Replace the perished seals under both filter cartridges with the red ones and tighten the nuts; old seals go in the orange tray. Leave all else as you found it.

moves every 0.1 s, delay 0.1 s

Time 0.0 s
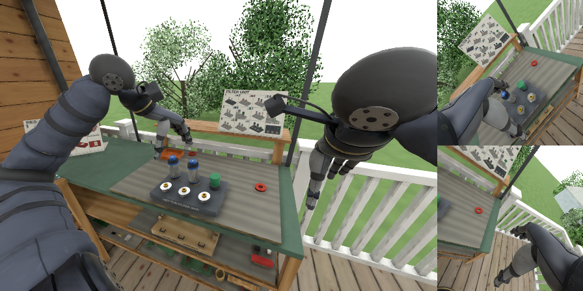C526 R550551312500600500559500581096t515488623i521606624m504606625r487607622l472604602e601533257 L466547350500600500441500419096t515512623i521394624m504394625r487393622l472396602e391550316 E536526

hold
B500500502
B500500507
B500500515
B500500523
L498500500 B500500531
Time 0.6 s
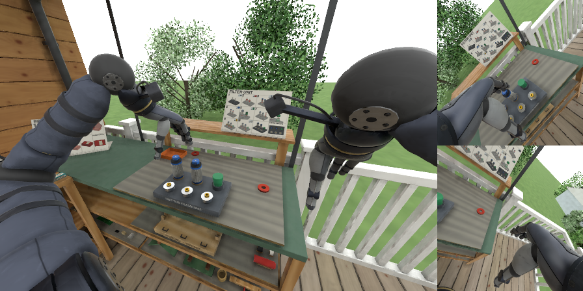C526 R550551312500600500559500581096t515488623i521606624m504606625r487607622l472604602e601533256 L466547350500600500441500419096t515512623i521394624m504394625r487393622l472396602e392550317 E536526

B500500538
R499500500 B500500544
B500500550
R499500500 B500500556
B500500562
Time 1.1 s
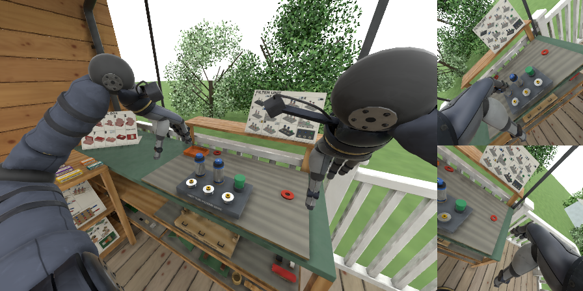C526 R550551312500600500559500581096t515488623i521606624m504606625r487607622l472604602e602533254 L466547350500600500441500419096t515512623i521394624m504394625r487393622l472396602e393550318 E536526

L499500499 B500500566
B500500571
B500500575
L499500500 B500500578
R499499500 B500500580
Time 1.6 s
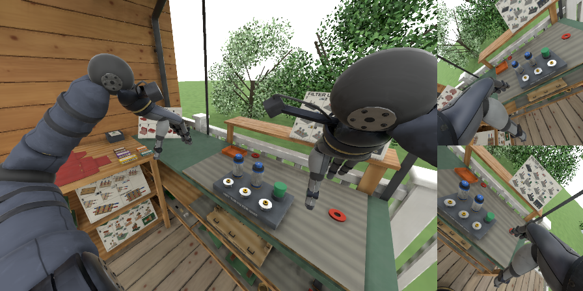C526 R549551312500600500559500581096t515488623i521606624m504606625r487607622l472604602e602533253 L466547349500600500441500419096t515512623i521394624m504394625r487393622l472396602e394550319 E536526

B500500582
B500500583
B500500584
B500500584
B500500583
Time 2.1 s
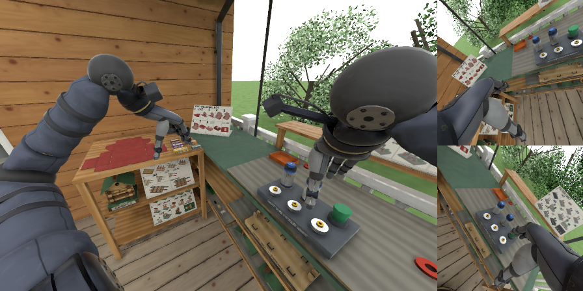C526 R549551312500600500559500581096t515488623i521606624m504606625r487607622l472604602e602533253 L466547349500600500441500419096t515512623i521394624m504394625r487393622l472396602e394550319 E536526

B500500581
B500500579
B500500576
B500500573
B500500569
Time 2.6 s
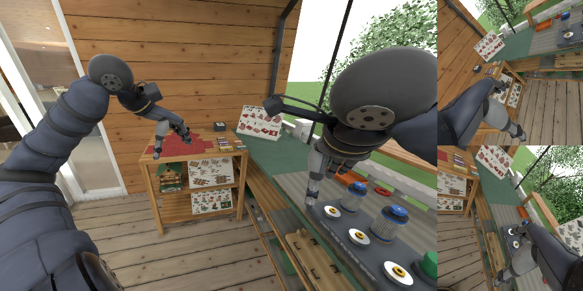C526 R549551312500600500559500581096t515488623i521606624m504606625r487607622l472604602e602533254 L466547349500600500441500419096t515512623i521394624m504394625r487393622l472396602e394550319 E536526

B500500564
B500500558
B500500552
R501500499 B500500546
L502499500 B500500540
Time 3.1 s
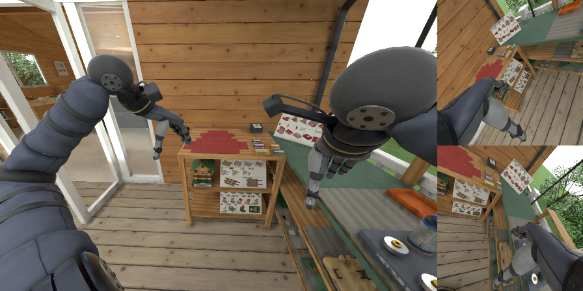C526 R549551312500600500559500581096t515488623i521606624m504606625r487607622l472604602e601533255 L466547349500600500441500419096t515512623i521394624m504394625r487393622l472396602e393550318 E536526

B500500533
R501500500 B500500525
B500500518
R502500499 L502500500 B500500511
B501500504
